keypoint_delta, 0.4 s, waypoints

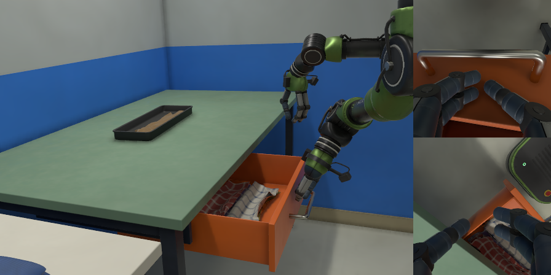R 268 322 1290, -7 100 3, 48 6 -88, 28, tips 0 -23 145, 12 22 147, -12 22 147. L 230 464 990, -29 89 35, -55 14 -82, 4, tips 0 11 146, 12 -10 147, -12 -11 147. Base. Camera 1204, -1 28 96, 100 5 0

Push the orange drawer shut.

R500500500498500504502500496t500500500i500500500m500500500 L463504518484492505479495498t500500500i500500500m500503499 B500500500
